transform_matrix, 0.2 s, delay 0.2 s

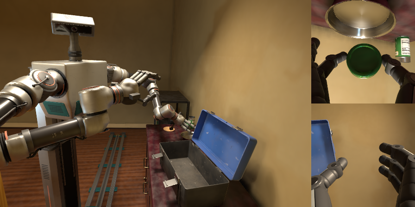R 504 -171 518, 57 81 8, 2 -11 99, 55, tips 0 -37 145, 23 36 146, 0 36 146, -23 36 146. L 623 462 119, 59 52 -62, -65 76 1, 58, tips 0 40 144, 23 -79 145, 0 -35 147, -23 -89 140. Base. Camera 669 -831 641, -21 94 -27, 97 23 4
right matrix: -0.818 0.021 0.574 0.504 0.569 -0.113 0.815 -0.171 0.082 0.993 0.080 0.518; gripper: 0.055; thumb: 0.000 -0.037 0.145; index: 0.023 0.036 0.146; middle: 0.000 0.036 0.146; ring: -0.023 0.036 0.146
left matrix: -0.480 -0.649 0.589 0.623 -0.396 0.760 0.515 0.462 -0.783 0.014 -0.622 0.119; gripper: 0.058; thumb: 0.000 0.040 0.144; index: 0.023 -0.079 0.145; middle: 0.000 -0.035 0.147; ring: -0.023 -0.089 0.140
base: 0.000 0.000 0.000

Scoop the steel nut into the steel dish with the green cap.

right matrix: -0.787 0.099 0.608 0.524 0.579 -0.217 0.786 -0.143 0.210 0.971 0.113 0.504; gripper: 0.056; thumb: 0.000 -0.038 0.145
left matrix: -0.559 -0.649 0.516 0.633 -0.474 0.761 0.443 0.464 -0.680 0.003 -0.733 0.103; gripper: 0.043; thumb: 0.000 0.016 0.139; index: 0.023 -0.078 0.145; middle: 0.000 0.000 0.135
